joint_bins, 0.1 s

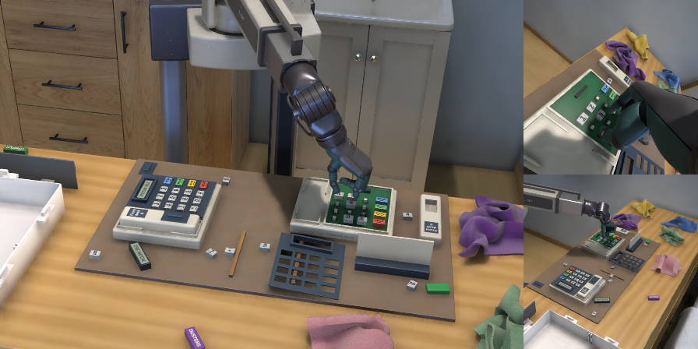R joints -10 83 104 28 -72 -71, 626 188 86, -4 -13 -99, 26 96 -14, 11, tips 15 27 122, 15 71 123, 6 36 87, -9 32 78, -19 32 71. Torso joints 711. Base. Camera 1986 -190 1025, -83 12 -54, 12 99 3

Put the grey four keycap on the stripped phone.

121 128 126 121 145 161 30 128 128 128 128 128 128 128 128 128 128 128 128 128 128 128 128 128 128 128
